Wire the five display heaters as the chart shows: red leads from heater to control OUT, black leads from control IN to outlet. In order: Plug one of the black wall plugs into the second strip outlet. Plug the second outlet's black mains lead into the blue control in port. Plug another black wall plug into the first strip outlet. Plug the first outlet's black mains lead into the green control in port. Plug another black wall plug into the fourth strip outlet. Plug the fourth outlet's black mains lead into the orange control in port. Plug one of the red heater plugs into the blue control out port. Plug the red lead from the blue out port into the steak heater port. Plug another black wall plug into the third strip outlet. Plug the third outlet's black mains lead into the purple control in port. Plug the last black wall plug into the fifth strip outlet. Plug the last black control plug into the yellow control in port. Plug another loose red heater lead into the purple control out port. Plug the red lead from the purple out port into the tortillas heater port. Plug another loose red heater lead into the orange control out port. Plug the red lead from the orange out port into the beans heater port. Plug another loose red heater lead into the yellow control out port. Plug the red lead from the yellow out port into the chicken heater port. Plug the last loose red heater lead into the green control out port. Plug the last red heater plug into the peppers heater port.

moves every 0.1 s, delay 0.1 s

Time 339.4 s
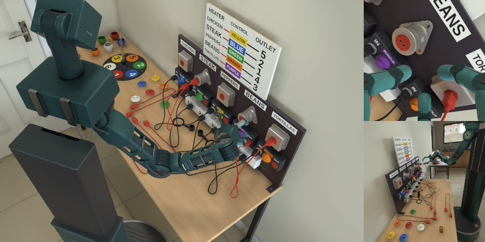C548 R560747458561539569579473445040t500472652i525514652m475514652e479746411

R453515535509493515500
R453516534508493516500
R452517534507493517500
R452518533506493518500
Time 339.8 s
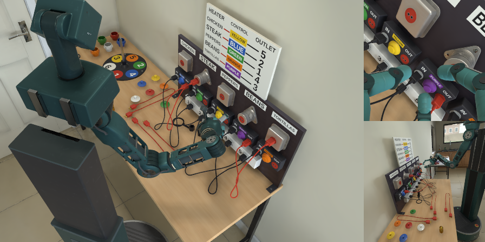C548 R539754474545541579587498451040t500472652i525514652m475514652e468752415

R451518531505493519500
R451517530505493519500
R450517529504493520500
R449518528502494520500
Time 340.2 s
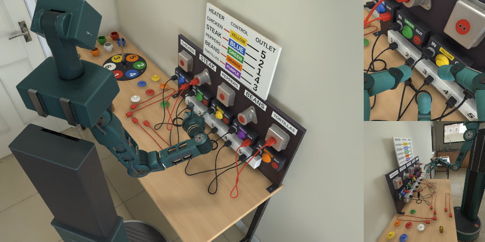C548 R517761487525545585588526460040t500472652i525514652m475514652e457756418

R449518527501494521500
R448517526500494521500
R448517524499494521500
R447517523498495521500
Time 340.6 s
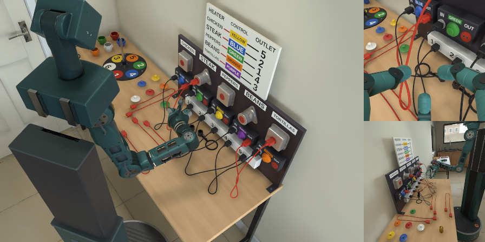C548 R494769499503550587579552467040t500472652i525514652m475514652e447759419

R446516522497495521500
R446516521496495521500
R445516520495495521500
R445516518493495520500
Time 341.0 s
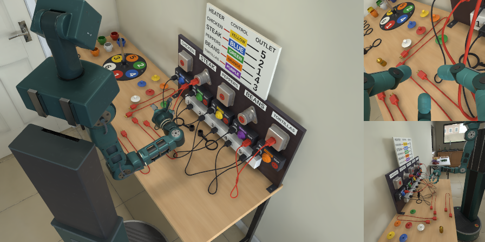C548 R467777509478552582559575469040t500472652i525514652m475514652e437760417

R444515517492495519500
R444515516492496519500
R444515514491496518500
R451513511492497514500
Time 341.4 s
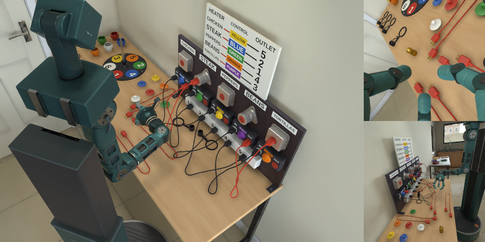C548 R445783515460553575541583462040t500472652i525514652m475514652e433760415

R463509508494498511500
R479505505496499506500
R492502502
hold
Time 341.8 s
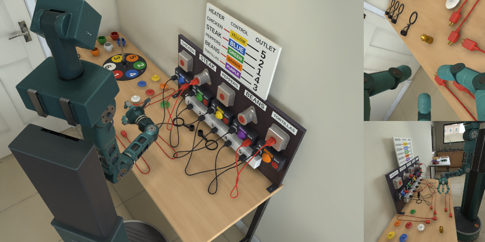C548 R431787518451554569531584456040t500472652i525514652m475514652e432760414

hold
hold
R500503500
R500508500e501509501
R500515500e500517501
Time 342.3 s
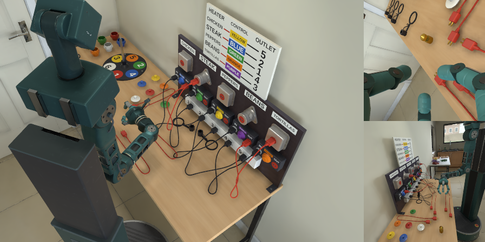C548 R431787517451554569531584456040t500472652i525514652m475514652e432760414

R501522500e501521501
R501526500e501521502
R500524500e501521501
R500521500e500521501
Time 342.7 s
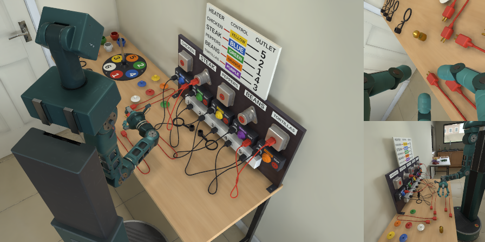C548 R431797517451554569531584456040t500472652i525514652m475514652e432768414

R500519500e500521501
R500521500e500521501
R500521500e500521501
R500521500e500521501
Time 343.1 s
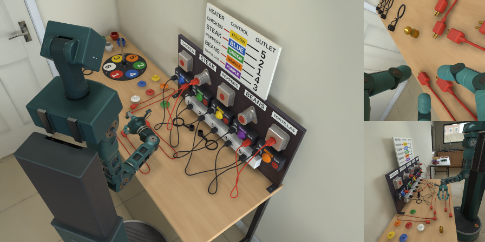C548 R431806517451554569531584456040t500472652i525514652m475514652e432777414

R500520500e500521501
R500520500e500521501
R500519500e500521500
R500516500e500521500
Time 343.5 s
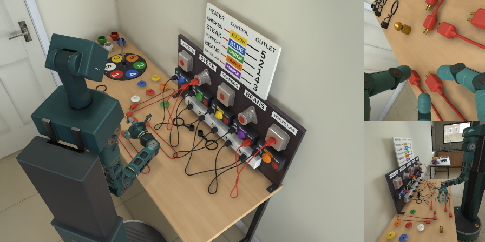C548 R431815517451554569531584456040t500472652i525514652m475514652e432786414

R500511500e500517500
hold
hold
hold
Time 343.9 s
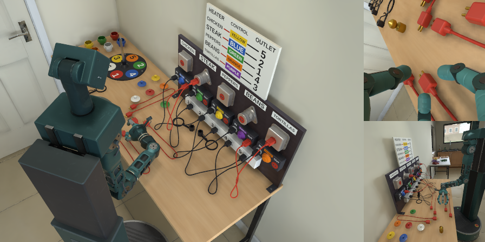C548 R432819518451554569531584456040t500472652i525514652m475514652e432793414

hold
hold
R489503502500499501500
R479507504
R474509504
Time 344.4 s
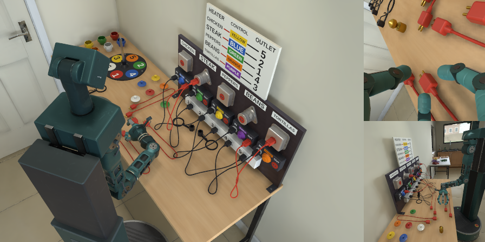C548 R428819518450553569531585457040t500472652i525514652m475514652e431793413

R476510504
R485514503
R495519501
R500517500
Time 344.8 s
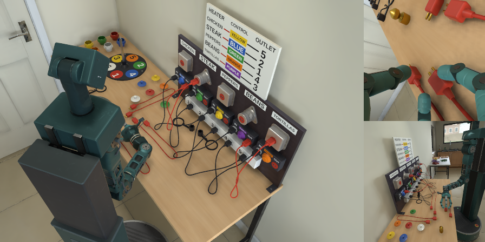C548 R420824519450553568531585456040t500472652i525514652m475514652e431793413

R500511500
R500505500
hold
R501504501m499501501
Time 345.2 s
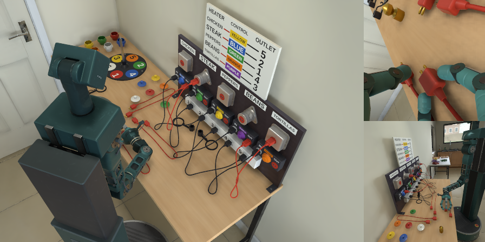C548 R420828519450553569530585457039t500472652i525514652m477514652e431793414

Rt500502500i498499500m500500501
Rt500505500i496498500m503498501
R501503501501500499500
R501503501t500505500i496498500m504498500
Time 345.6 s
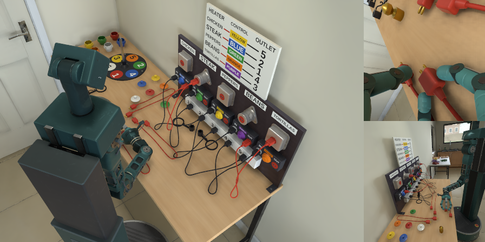C548 R420828519449553568530585456034t500475652i522513652m477513653e432793414

Rt500505500i496498500m505497500
Rt500505500i496498500m505497500
Rt500505500i501500500m501500500
Rt500505500m500500499
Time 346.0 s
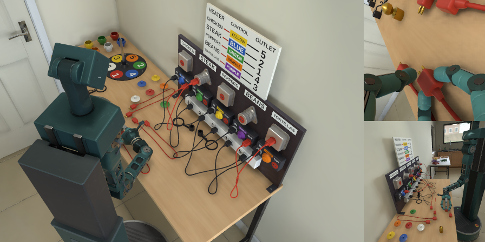C548 R420828519449553568530585457026t500481652i520511653m480512653e432793414

Rt500505500
Rt500505500
Rt500505500
Rt500505500
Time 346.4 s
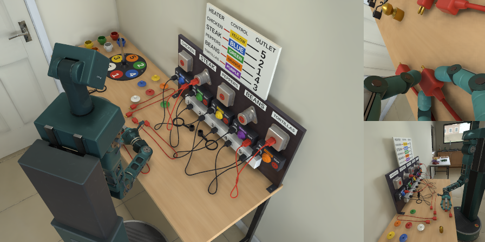C548 R420828519450553568530585457024t500487652i521512653m480512652e432793414

Rt500505500
Rt500505500
Rt500501500
Rt500508495i489493495m511494495
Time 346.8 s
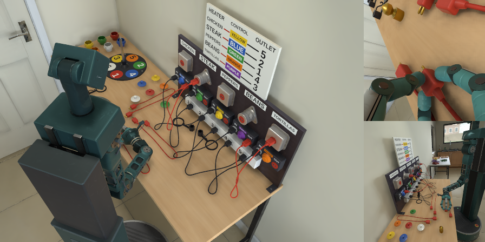C548 R420828519450553569530585457020t500493653i521512653m480512652e432793414

Rt500510494i487492494m513493494
R500498501i487492494m513493494
R500492501t500509495i486492494m513492494
R500486500t500509495i486492493m514492493
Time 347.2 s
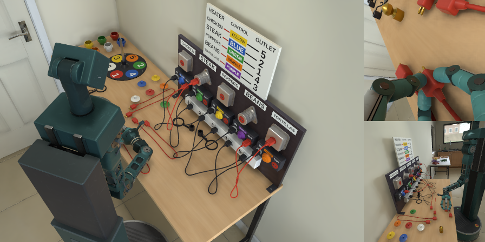C548 R420828519450553569530585457015t500495651i519511652m481511652e431793414

R500484499t500510495i485491493m515491493
R500489499t500510494i484491492m516491492
Rt500511494i483490491m517490491
Rt500511493i482489490m518489490
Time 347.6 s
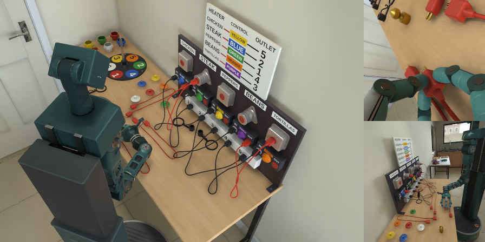C548 R420823519450553569531585457014t500496651i519511652m481511652e431793412

R500500501t500511493i481489490m519489490
Rt500512493i480488489m520488489
Rt500512493i479488488m521488488
Rt500513492i478487487m522487487
R507496495500501501500i477487486m523487486
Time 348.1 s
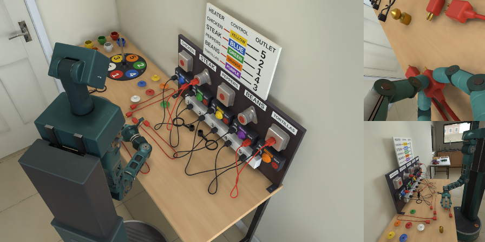C548 R420823519450553569531585457013t500498650i519511652m482511652e431793412

R520489486501502504500t500514491i476486485m524486485
R532482477502503506500t500515491i475486485m525486485
R539478470503504507500t500515490i474485484m526485484
R543476467503505506500t500516490i473485483m527485483
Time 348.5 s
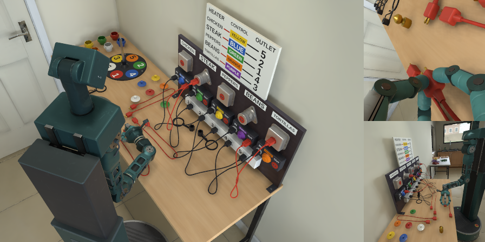C548 R428818514449549571525587458013t500498650i518511652m482510651e429792410

R543476467503506505500t500516489i472484482m528484482
R543475467503507503500
R543475467503508502500
R544475467503509500500
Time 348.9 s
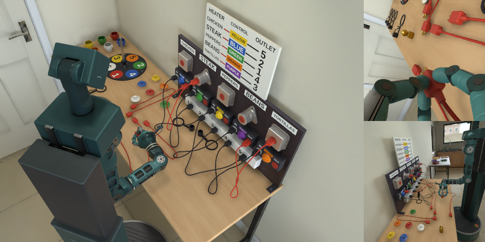C548 R446807500452542577515591460012t500498650i518511651m482510651e425792408

R544475466503510499500
R543476466503511498500
R543476466502512497500
R542476465502513496500
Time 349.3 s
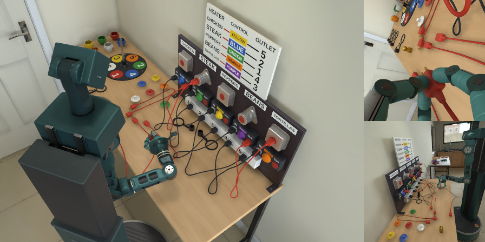C548 R468796484467538586510592463012t500498650i518511651m482510651e425792412

R541476464502514496500
R541476463501515496500
R540476462501516495500
R539476461501516495500i472485482m529485482
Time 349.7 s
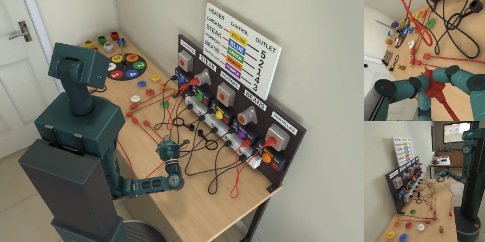C548 R483787471485538591508593463012t500498650i518511651m482510651e429793413

R538477460501517495500i472485482m529485482
R538478459501518495500i471485482m529485482
R538479458501518495500t500515490i471485482m529485481
R538480458501519496500i471485482m529485481
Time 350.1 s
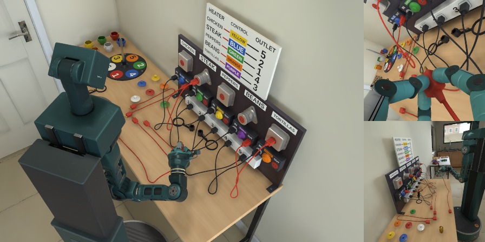C548 R503776452514536592505593463012t500498650i518511651m482510652e437792411

R538482458501519497500i471485482m529485481
R538485458502520498500i471485482m529485481
R540488459503520500500i471485481m529485481
R542493461503520502500i471485481m529485481
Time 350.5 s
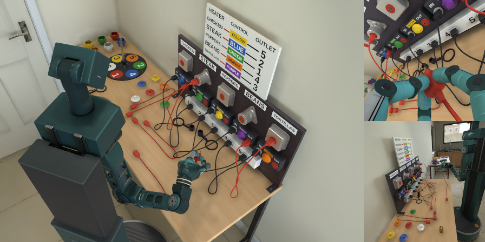C548 R520769434540533585498594465012t500498650i518511652m482510651e443791406

R544499463504520504500i471485481m529485481
R546508467504521506500i471486481m529485481
R548517472502520507500i471486481m529485481
R548525478499519507500i471486481m529485481
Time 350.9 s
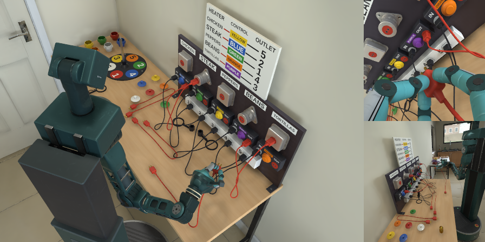C548 R540770418561532572482595473012t500498650i518511651m482510651e449790403

R547532484497518508500i471486481m529485481
R541532490496515507500i471486481m529485480
R532528496495512506500i471486481m529485480
R520520499496508504500i471486481m529486480
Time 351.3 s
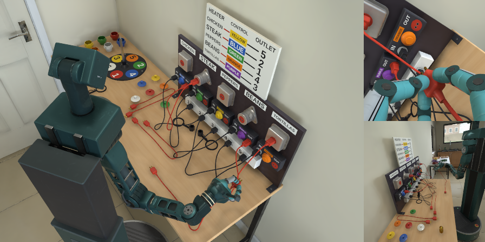C548 R559782411572541555467591475012t500498650i518511651m482510651e453789403

R508510501i471486481m529486481
Ri471486481m529486481
Ri471486481m529486481
Ri471486481m530486481
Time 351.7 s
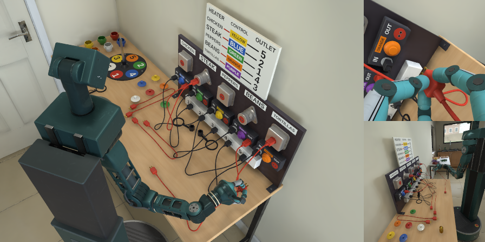C548 R562786411574545551463589475012t500498650i518511651m482510651e454789403

Rt500515491i471486481m530486481
R502500502i471486481m530486481
R515500511i471486481m530486481
R529499520i471486481m530486481
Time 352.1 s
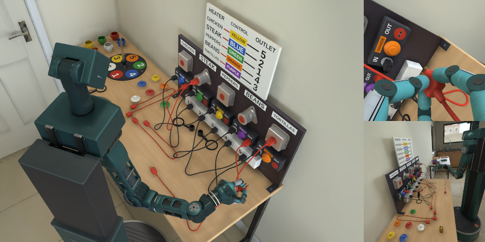C548 R563786411574545550463589475012t500498650i518511651m482510651e454789403

R535499525i470486481m530486481
R536500526500501501500i470486481m530486480
R536500526i470486481m530486480
R535499525i470486481m530486480
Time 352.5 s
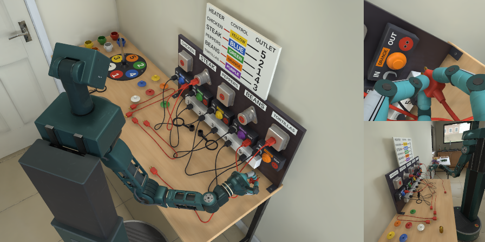C548 R578786422574545550462589475012t500498650i518511652m482510651e464786404

R535499525i470486481m530486480
R533500523i470486481m530486480
R520500515i470487481m530486480
Ri470487481m530486480
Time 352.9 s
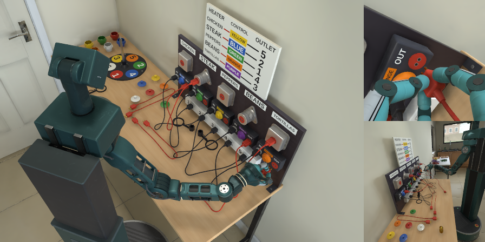C548 R593786433574545550462589475012t500498650i518511652m482510651e478778407

Ri470487481m530486481
R499499499i470487481m530486481
Ri470487481m530487481
Ri470487481m530487481
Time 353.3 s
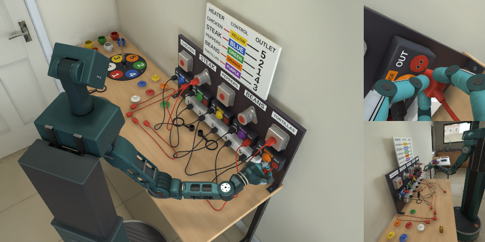C548 R593786433574545550462589475012t500498650i518511651m482510651e478778408

Rt500514491i470487481m530487481
R503499502499499499500i470487481m530487481
R505498503499499498500i470487481m530487481
R506499504i470487481m530487481
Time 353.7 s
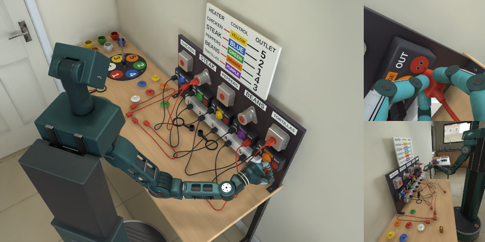C548 R594786433574545550463589474012t500498650i518511651m482510651e479778408

R505500504500500499500i470487481m530487481
R505500504i470487481m530487480
R506500504i470487481m531487480
R507500505i470487481m531487480
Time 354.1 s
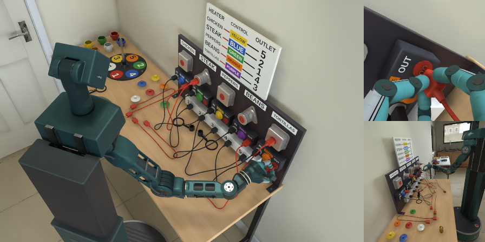C548 R596786435575544550465590474012t500498650i518511651m482510651e481777408

R507500506i470487481m531487480
R506500505i470487481m531487480
Ri470487481m531487480
Ri470487480m531487480
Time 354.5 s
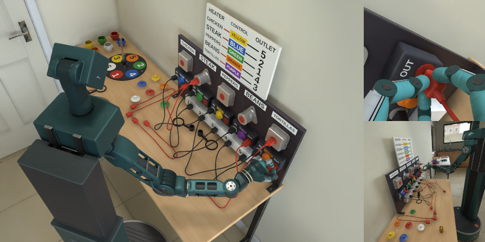C548 R598786436574544550464590474012t500499650i518511651m482510651e483775409

Ri470487480m531487480
Rt500510494i476490487m524490487
R502500501t500503498i491496497m509496497
R501500500t500499500i501500500m499500500
Rt500499500
Rt500498500i501501500m499500500
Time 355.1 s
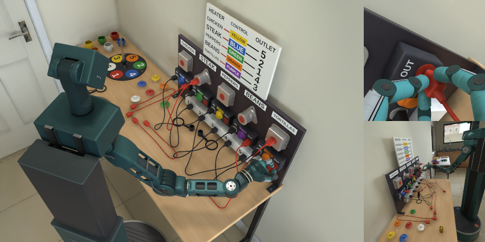C548 R598786436574544550465590474015t500498650i520511652m480511652e483775409

Rt500497500i501501500m499501500
Rt500491501i505503500m496503500
Rt500481502i510506500m490506500
Rt500481502i508504500m492505500
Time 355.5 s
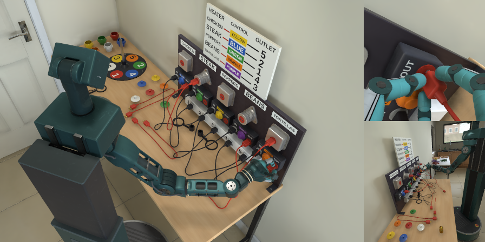C548 R598786436574544550465590474025t500491650i523513652m477513652e483775409

Ri503502500m496502500
R498500499i499499500m501499500
R493503495501499499500t500498500i497498500m503498500
R488506491502499498500i496498500m504498500
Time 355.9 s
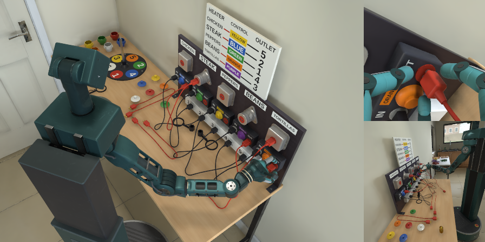C548 R597786436575543551465590474042t500474652i527516652m473516652e482776408

R486507490503499498500i496498500m504498500
R487506491503499498500t500501500i499499500m501499500
R492504495i497498500m503498500
Rt500502499i497498499m503498499
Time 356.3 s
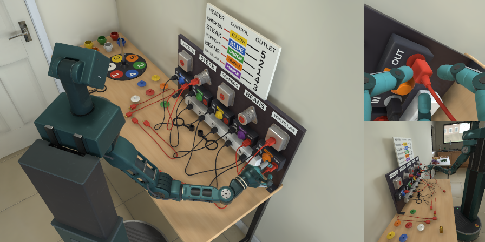C548 R592789432575540553468592477038t500475652i524514652m476514652e478778407

Rt500500501i499500500m501500500
Rt500500501i499500500m501500500
Rt500503499i495497499m505497499
Rt500504500i497498501m503498501
Rt500509500i494496501m506496501
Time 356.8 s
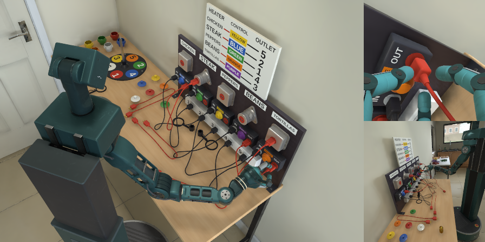C548 R592789432575540553468592477032t500476652i521512652m479512652e478779407

Rt500502501i499499501m501499501
Rt500504499i494497498m506497498
Rt500502500i498499500m502499500
Rt500504500i496498500m504498500
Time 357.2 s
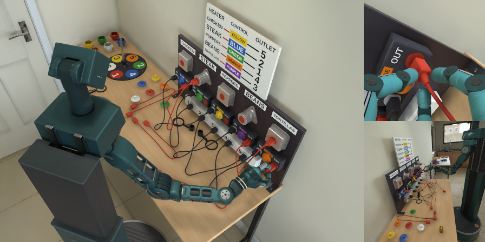C548 R592789432575540553468592477021t500482652i517510652m483510652e478779407

hold
Ri498499499m502499499
Rt500505498i494496497m506496497
Rt500501500i499500500m501500500
